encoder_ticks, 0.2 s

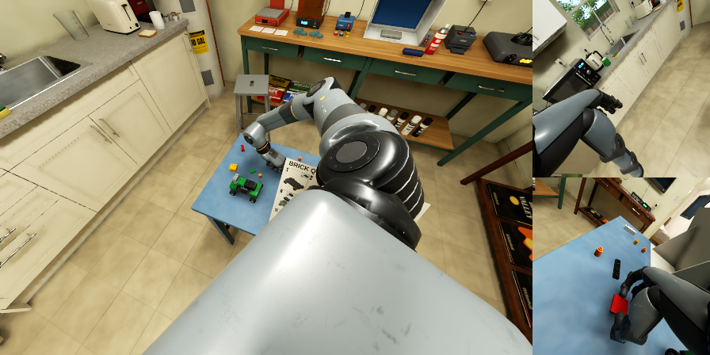R joints 51 62 -95 57 -85 81 -12, 408 -449 8, 0 0 -100, -95 -30 0, 14, tips 17 24 107, 26 66 108, 6 44 72, -13 40 63. L joints -6 54 39 128 65 -98 11, 434 471 413, 1 0 -100, -100 0 -1, 96, tips 17 13 122, 29 -106 123, 6 -107 125, -18 -107 121. Torso joints 737. Base. Head -46 58. Camera 98 -50 718, 37 -39 -85, -72 -69 0
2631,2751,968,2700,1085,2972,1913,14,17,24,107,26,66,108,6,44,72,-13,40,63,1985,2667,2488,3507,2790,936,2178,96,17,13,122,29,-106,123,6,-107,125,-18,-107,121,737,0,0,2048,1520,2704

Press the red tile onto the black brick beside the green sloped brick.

2665,2796,963,2793,1059,2990,1929,0,18,33,105,25,56,105,6,44,69,-13,40,61,1984,2667,2489,3506,2790,936,2177,96,17,13,122,29,-106,123,6,-107,125,-18,-107,121,737,0,0,2048,1520,2704
